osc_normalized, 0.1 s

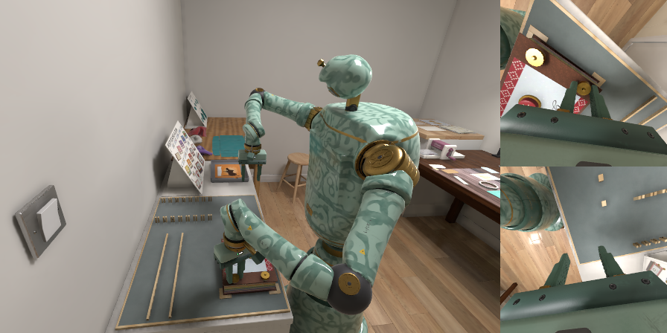R 358 -173 971, 1 0 -100, 100 1 1, 54. L 452 238 867, 0 0 -100, 91 41 0, 24. Base. Camera 504 763 1462, -13 -90 -42, -99 12 5

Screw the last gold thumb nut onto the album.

[0.000, 0.000, 0.000, 0.000, 0.000, 0.000, 0.01, -0.002, -0.001, -0.001, -0.001, 0.000, -0.038, 1.00, 0.000, 0.000, 0.000]
